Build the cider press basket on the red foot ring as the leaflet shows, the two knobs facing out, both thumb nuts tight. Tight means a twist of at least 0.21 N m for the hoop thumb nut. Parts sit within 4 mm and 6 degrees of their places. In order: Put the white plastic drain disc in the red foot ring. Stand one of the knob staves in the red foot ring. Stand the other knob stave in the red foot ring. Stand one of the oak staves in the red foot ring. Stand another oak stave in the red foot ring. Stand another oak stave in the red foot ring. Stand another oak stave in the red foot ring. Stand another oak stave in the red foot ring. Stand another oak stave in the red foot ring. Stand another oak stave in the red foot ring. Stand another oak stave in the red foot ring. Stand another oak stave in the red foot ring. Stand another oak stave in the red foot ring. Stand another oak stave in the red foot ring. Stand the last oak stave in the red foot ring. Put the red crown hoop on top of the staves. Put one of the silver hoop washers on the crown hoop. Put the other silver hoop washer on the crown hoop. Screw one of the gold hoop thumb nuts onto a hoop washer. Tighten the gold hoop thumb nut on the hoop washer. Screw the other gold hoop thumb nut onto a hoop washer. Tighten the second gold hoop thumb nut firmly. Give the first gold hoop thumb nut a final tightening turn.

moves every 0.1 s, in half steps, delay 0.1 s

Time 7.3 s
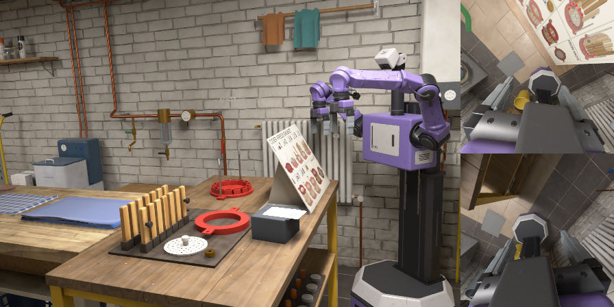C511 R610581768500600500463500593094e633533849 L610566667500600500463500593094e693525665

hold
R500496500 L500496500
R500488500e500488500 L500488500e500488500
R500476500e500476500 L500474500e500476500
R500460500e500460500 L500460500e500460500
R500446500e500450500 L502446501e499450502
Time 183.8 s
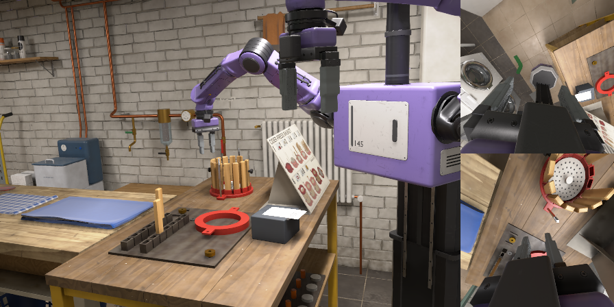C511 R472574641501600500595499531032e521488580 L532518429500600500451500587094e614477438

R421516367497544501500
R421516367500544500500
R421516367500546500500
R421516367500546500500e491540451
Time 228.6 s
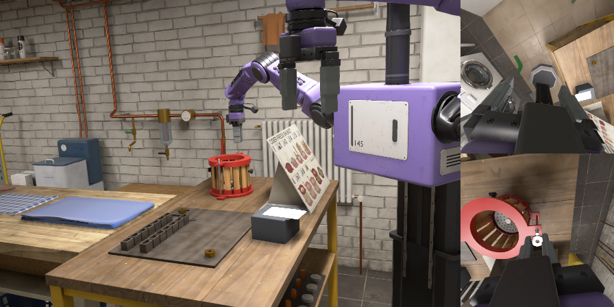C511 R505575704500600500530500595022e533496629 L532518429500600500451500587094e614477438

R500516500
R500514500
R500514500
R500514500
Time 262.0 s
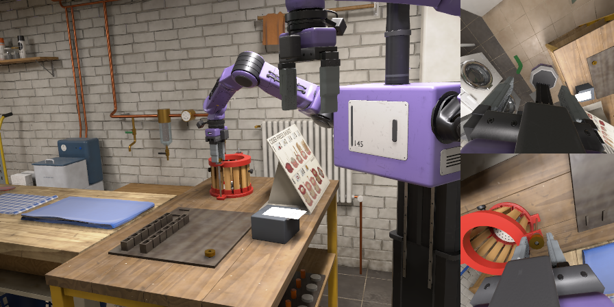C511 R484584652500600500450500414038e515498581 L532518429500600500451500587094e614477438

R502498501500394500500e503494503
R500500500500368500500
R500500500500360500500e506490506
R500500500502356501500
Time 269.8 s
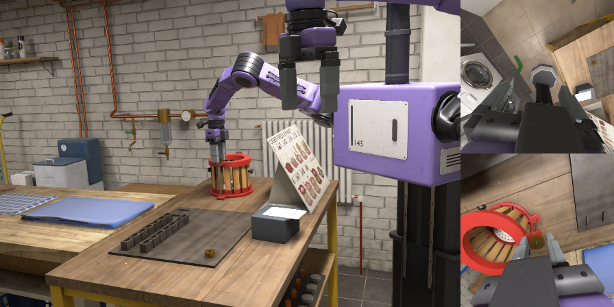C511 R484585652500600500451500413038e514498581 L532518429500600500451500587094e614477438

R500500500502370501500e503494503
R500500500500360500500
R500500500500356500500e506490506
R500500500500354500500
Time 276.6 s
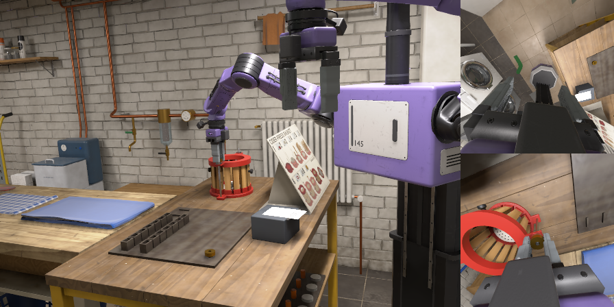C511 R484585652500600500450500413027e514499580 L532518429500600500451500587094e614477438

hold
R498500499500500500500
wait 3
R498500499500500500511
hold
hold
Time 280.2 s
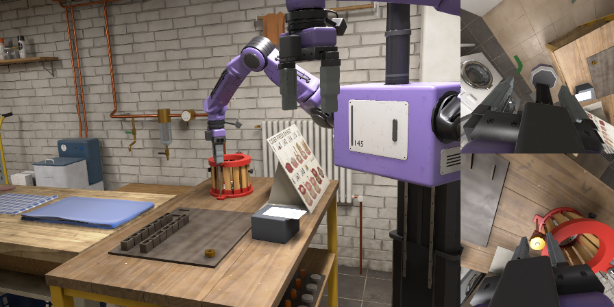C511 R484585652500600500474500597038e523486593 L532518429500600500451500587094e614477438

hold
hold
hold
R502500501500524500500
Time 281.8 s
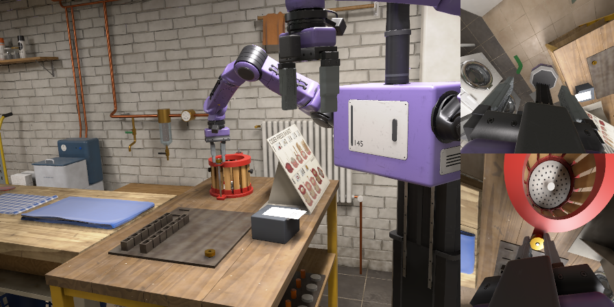C511 R484585653500600500600500505027e517493584 L532518429500600500451500587094e614477438

R499500497499642502500
R499500497499642502500
R499500497499642502500e491514489
R499500497499620502500
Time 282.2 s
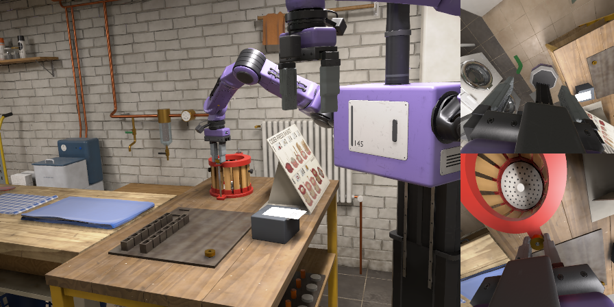C511 R484585653500600500575500434027e516496583 L532518429500600500451500587094e614477438

R499500497499578502500
hold
R498500499499514502500
hold
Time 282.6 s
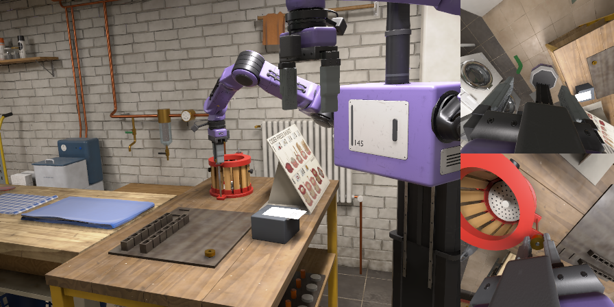C511 R484585653500600500532500405027e515497581 L532518429500600500451500587094e614477438

hold
hold
R498500499499500502518
hold
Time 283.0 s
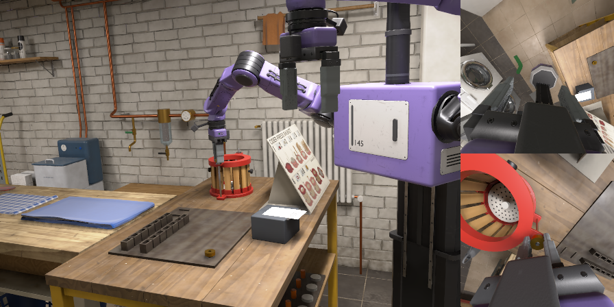C511 R484585653500600500530500405027e515497581 L532518429500600500451500587094e614477438

hold
hold
R502490501
R500474500
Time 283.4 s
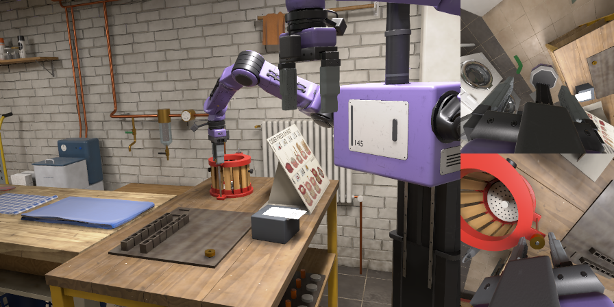C511 R484585652499600500530500405045e515497581 L532518429500600500451500587094e614477438

R500444500
R501408498e523466486
R494388486500492500500
R484388463501480498500
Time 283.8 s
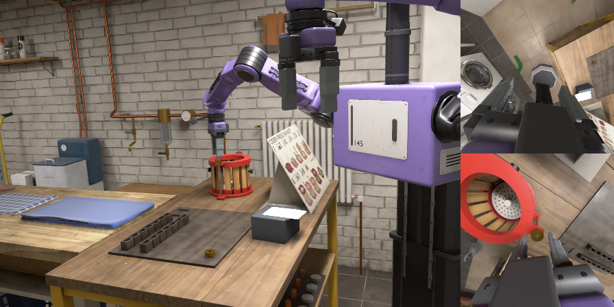C511 R484576652499600500531500405045e517494581 L532518429500600500451500587094e614477438

R473418439501468498500
R463460419501458498500
R456498408500452500500e514498444
R451520403500448500500e508508444
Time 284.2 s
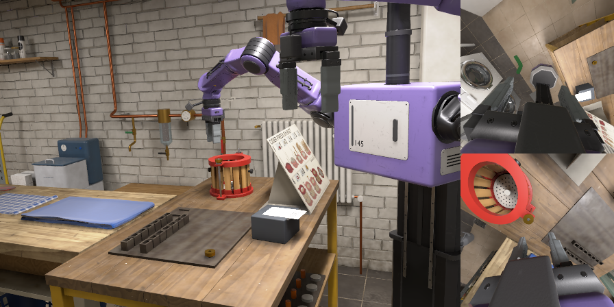C511 R480564643500600500546501411045e522488575 L532518429500600500451500587094e614477438

R452528401500448500500e507512446
R454530401500446500500e508512448
R459530399498446499500e510512451
R461530397498446499500
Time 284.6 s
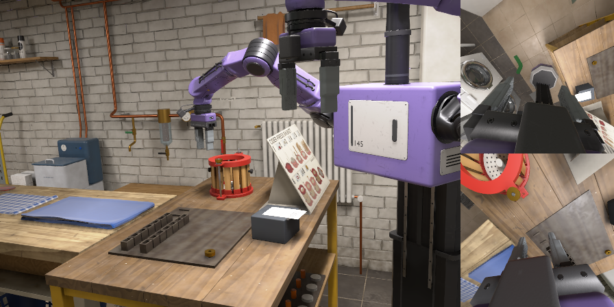C511 R472568628500600501569501428045e523490566 L532518429500600500451500587094e614477438

R464530396500448500500
R468532395500448500500
R473532395500448500500
R477532394498448499500e518514451
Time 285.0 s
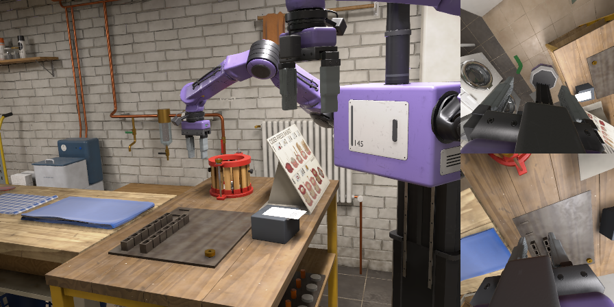C511 R467573612500600501587500451045e525492558 L532518429500600500451500587094e614477438

R480532393498448499500
R482532391498446499500
R487532391500446500500
R491532392499446502500
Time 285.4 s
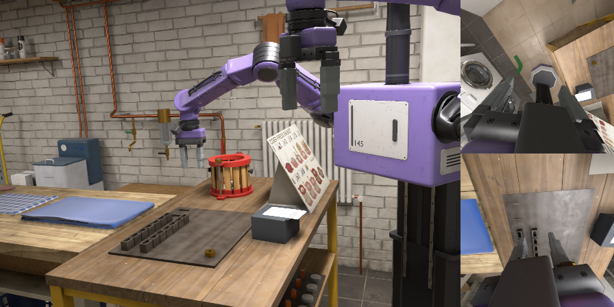C511 R463578595500600500597500478045e527494551 L532518429500600500451500587094e614477438

R495532391500448500500e525502468
R499532392500448500500e525490481
R503532392500448500500e523480493
R508532391498448499500e521476498
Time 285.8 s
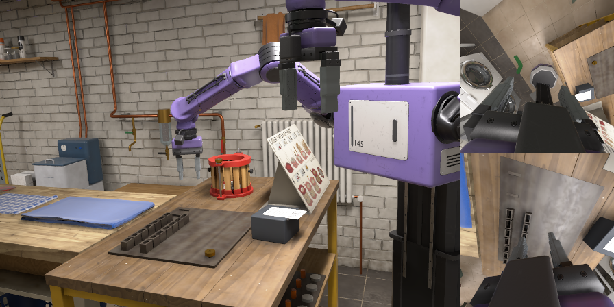C511 R462583578500600501600500506045e531495545 L532518428500600500451500587094e614477438

R510530390498448499500e518476504
R514530391498446499500e515480507
R516530392499446502500e512480508
R520530393499446502500e508484509
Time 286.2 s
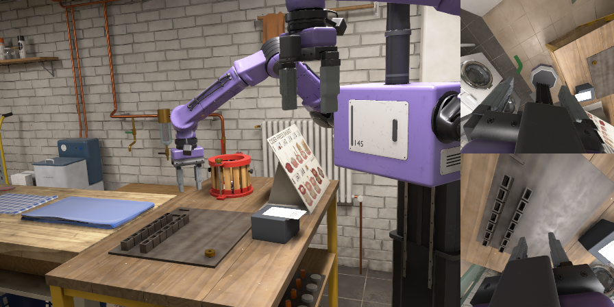C511 R464588561500600500594500534045e534491545 L532518429500600500451500587094e614477438

R522530392499448502500e505486510
R528530393498448499500e501490511
R532530395498448499500e499492510
R535530396498448499500e498496506
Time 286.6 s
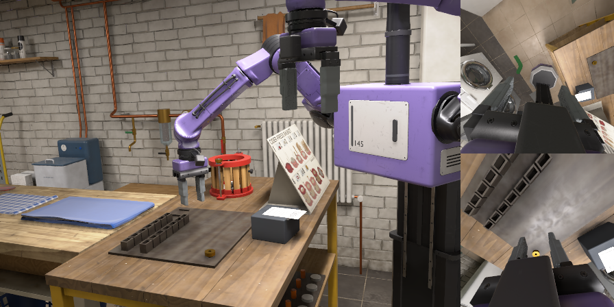C511 R467593544500600500580500560045e535489546 L532518429500600500451500587094e614477438

R537528396500446500500e502504494
R539528397500446500500e501508490
R541536400500448500500e499516485
R539548403500450500500e488526486
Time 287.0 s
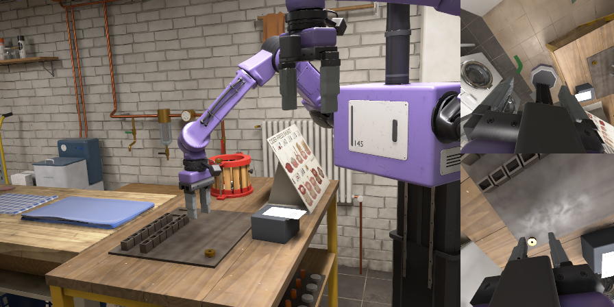C511 R473598528500600500560500580045e535489546 L532518429500600500451500587094e614477438

R532558420498460499500e481532488
R522560446498472499500e478536489
R511550472e482528492
Re489518496
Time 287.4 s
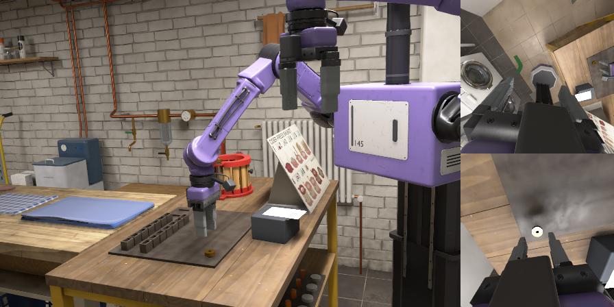C511 R478607516500600500541500591045e533494544 L532518428500600500451500587094e614477438

R501514496
hold
hold
hold
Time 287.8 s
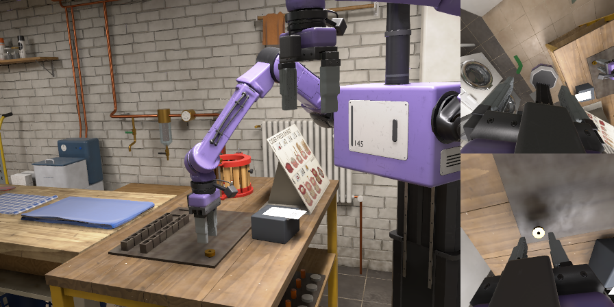C511 R478609515500600500540500592045e532496543 L532518429500600500451500587094e614477438

hold
R500508500500502500500
R502520501500506500500
R504542501500510500500
R506558502500512500500
R506560502500510500500
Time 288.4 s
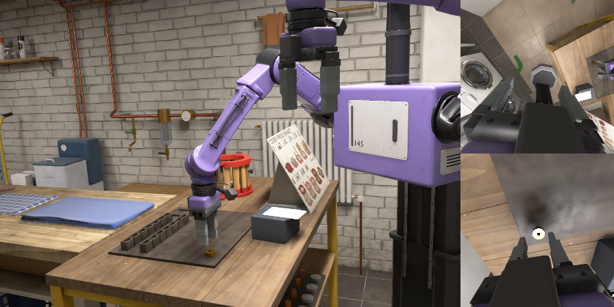C511 R478612515500600500542500591045e531498542 L532518429500600500451500587094e614477438

R504548501
R502528501
hold
R499504502
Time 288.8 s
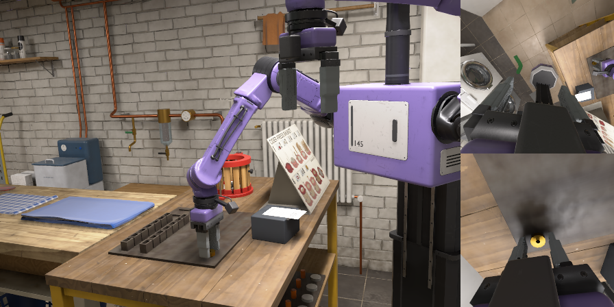C511 R479620515500600500546500589045e529503541 L532518429500600500451500587094e614477438

hold
R499500502500500500460
R500500500500500500460
R500500500500500500470
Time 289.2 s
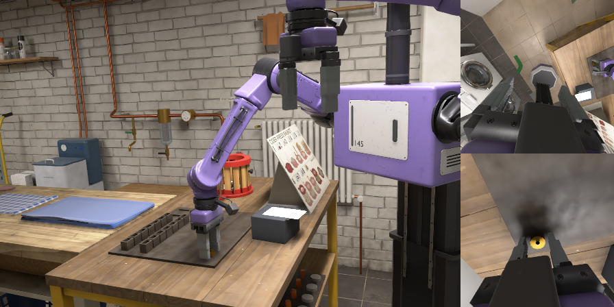C511 R479621515500600500546500589031e529503541 L532518429500600500451500587094e614477438

hold
R500496500
R500484500
R499462502
R498430508
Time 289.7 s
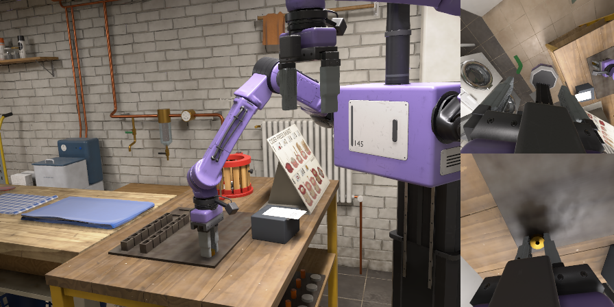C511 R479620515500600500546500589028e529503541 L532518429500600500451500587094e614477438

R491404520500496500500
R477406553500492500500
R461426590500486500500
R450448618503482499500
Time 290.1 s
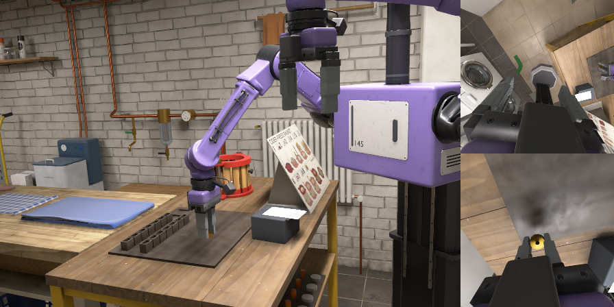C511 R477607520499600500544501590028e532494544 L532518428500600500451500587094e614477438

R445462632501480498500
R448466637501480498500
R451466640500480500500
R457466642502480501500
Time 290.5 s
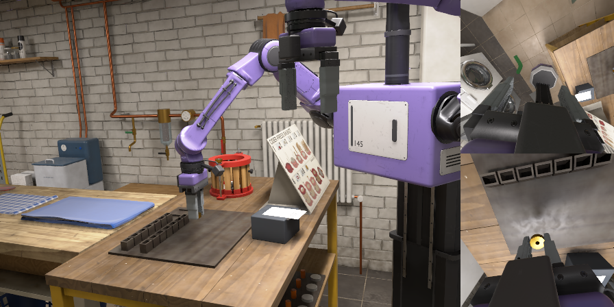C511 R468600540500600499534501594028e528489557 L532518429500600500451500587094e614477438

R461466643502480501500
R467466643502480501500
R469466643500480500500
R475466643500480500500
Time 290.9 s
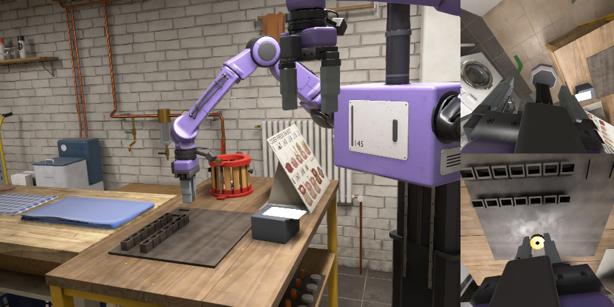C511 R462595562500600500524500597028e525485571 L532518429500600500451500587094e614477438

R481466645500478500500
R487464647502478501500
R491464646502480501500
R497464646502480501500
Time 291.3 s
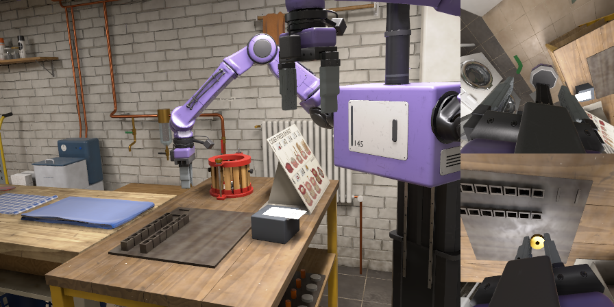C511 R459589585500600499512501599028e525483585 L532518429500600500451500587094e614477438

R504464646501480498500
R508464645501480498500
R514464645500480500500
R518468647502480501500
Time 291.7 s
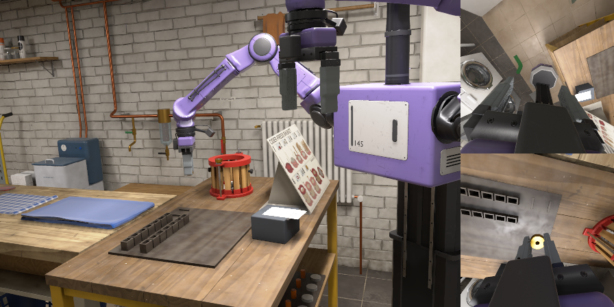C511 R459583608500600499501501600027e528482599 L532518429500600500451500587094e614477438

R523472646502480501500
R522478648502478501500e518510556
R522484648501478498500e507514538
R522486648501480498500e495518523
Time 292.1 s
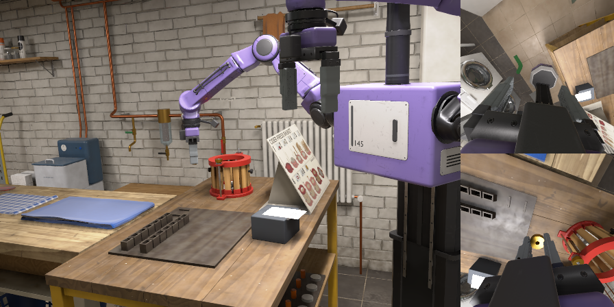C511 R463579631500600499490500599027e533482611 L532518429500600500451500587094e614477438

R522488648502480501500e488522519
R524488648502480501500e486528525
R524488648502480501500e488536538
R523488650502480501500e489546547
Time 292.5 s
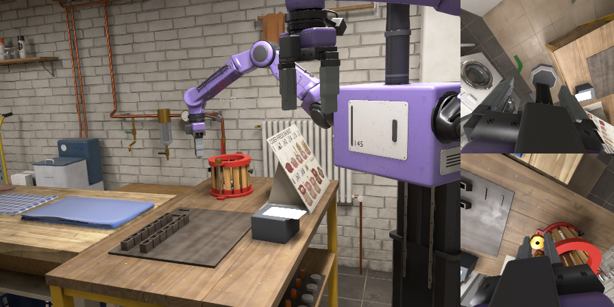C511 R466577654500600499479501598027e532486615 L532518429500600500451500587094e614477438

R524488648502480501500e491556556
R528488648502478501500e498562565
R535488646502478501500e500568565
R552490639502480501500e503562558
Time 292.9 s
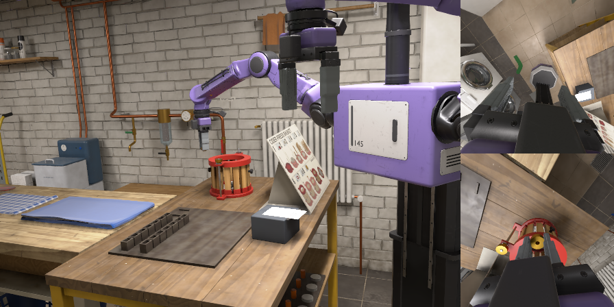C511 R470576677500600499468501595027e531494624 L532518429500600500451500587094e614477438

R571490626502480501500e508546547
R597492603502480501500e515512524
R618492578500478500500e516484503
R633492555500480500500e511464485
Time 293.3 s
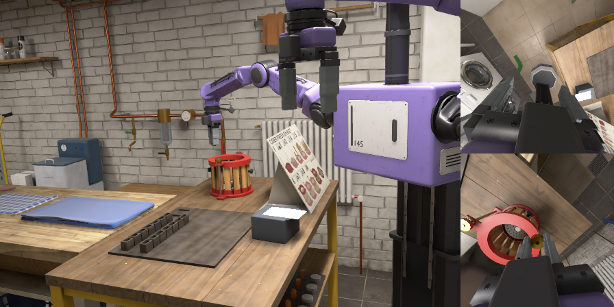C511 R481574697500600500457500590027e532502632 L532518429500600500451500587094e614477438

R634490541501480498500e504464476
R615492528503484499500e499470477
R586494519503488499500e495482482
R551498512e494492487
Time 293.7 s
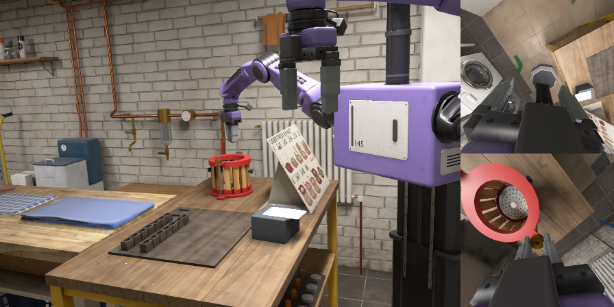C511 R501573703500600500448500585027e533496629 L532518429500600500451500587094e614477438

hold
hold
hold
hold
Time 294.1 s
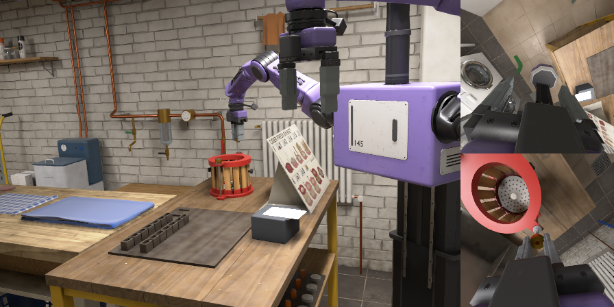C511 R505573704500600500446500584027e533495628 L532518429500600500451500587094e614477438

hold
R501504498
R500508500
R500512500
R500514500
R500516500
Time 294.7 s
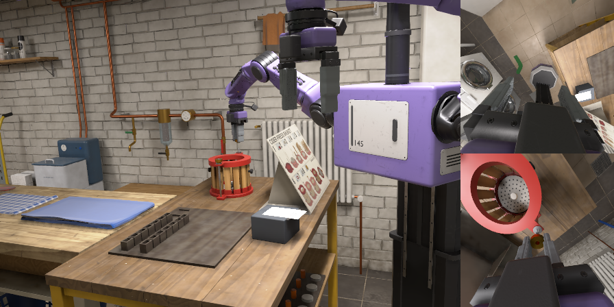C511 R505574704500600500447500585027e532496628 L532518429500600500451500587094e614477438

R500516500
R500516500
R500514500
R500514500
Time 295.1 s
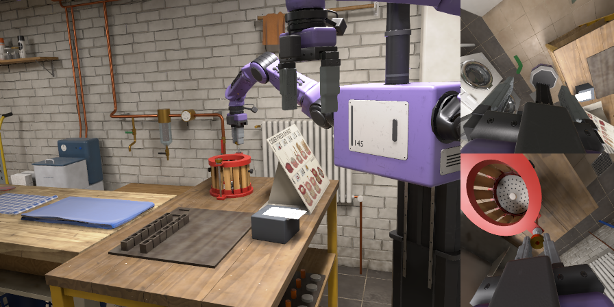C511 R505577704500600500447500585027e532497628 L532518429500600500451500587094e614477438

R500514500
R501516498
R501516498
R501516498
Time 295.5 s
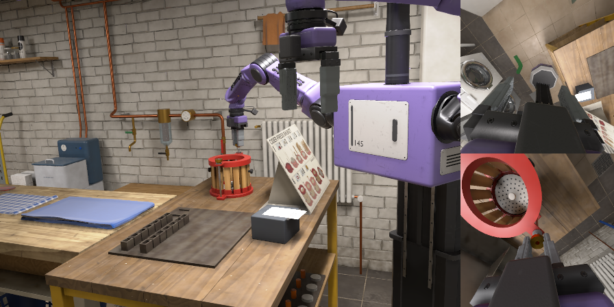C511 R505579704500600500447500584027e532498629 L532518429500600500451500587094e614477438

R500514500498500499500
R500516500
R500516500
R500516500
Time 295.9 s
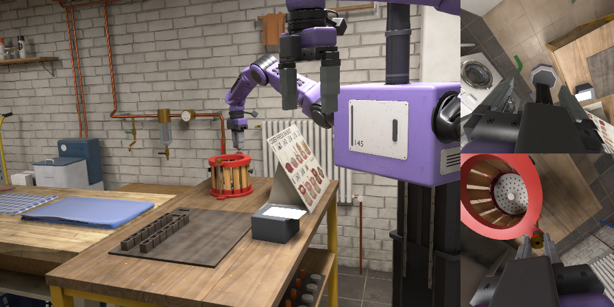C511 R505582704500600500446500584027e532499630 L532518429500600500451500587094e614477438

R500512500
hold
R501498498
hold
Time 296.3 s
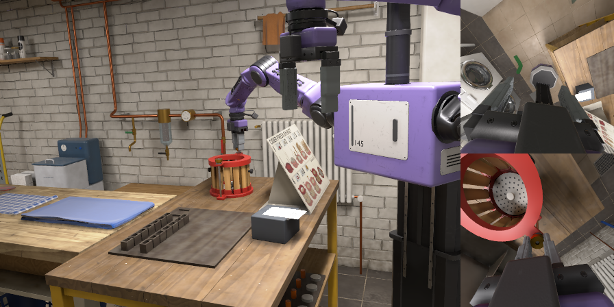C511 R505584704500600500446500584027e532500630 L532518429500600500451500587094e614477438

hold
hold
hold
hold
R499498497500542500500
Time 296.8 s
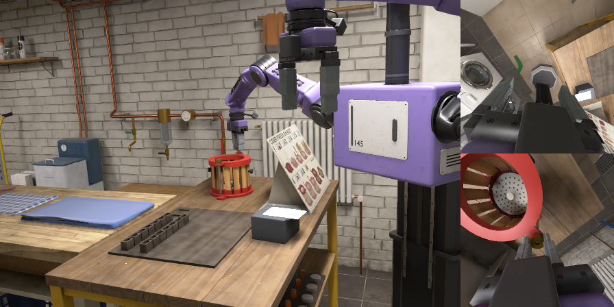C511 R505584704500600500446501584027e532499630 L532518429500600500451500587094e614477438

R499498497500586500500
R499498497500622500500
R499498497500636500500
R499498497500640500500
